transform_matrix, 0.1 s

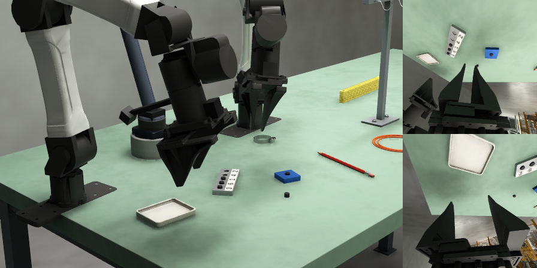R 307 -238 951, 26 13 -96, -32 95 4, 75. L 265 33 957, 21 -37 -91, 70 70 -12, 20. Camera 1009 -1049 1369, -60 73 -31, 77 63 -1
right matrix: -0.912 -0.319 0.258 0.307 -0.294 0.947 0.132 -0.238 -0.286 0.045 -0.957 0.951; gripper: 0.075
left matrix: -0.678 0.704 0.209 0.265 0.613 0.699 -0.369 0.033 -0.406 -0.123 -0.906 0.957; gripper: 0.020

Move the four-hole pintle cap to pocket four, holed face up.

right matrix: -0.913 -0.315 0.258 0.308 -0.290 0.948 0.131 -0.239 -0.286 0.045 -0.957 0.951
left matrix: -0.607 0.769 0.201 0.265 0.678 0.633 -0.373 -0.006 -0.414 -0.090 -0.906 0.943
